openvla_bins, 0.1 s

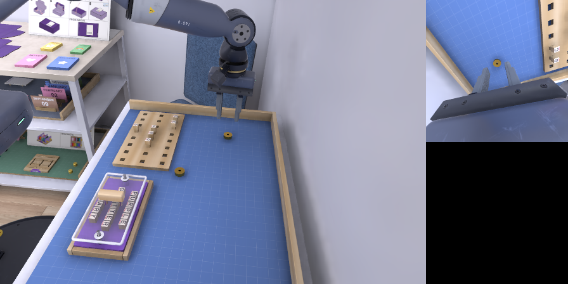R 40 -72 798, -6 80 59, -99 -14 10, 36. Base. Camera 518, 5 -80 -60

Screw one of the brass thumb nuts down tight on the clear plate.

129 134 134 127 124 126 84 128 128 128
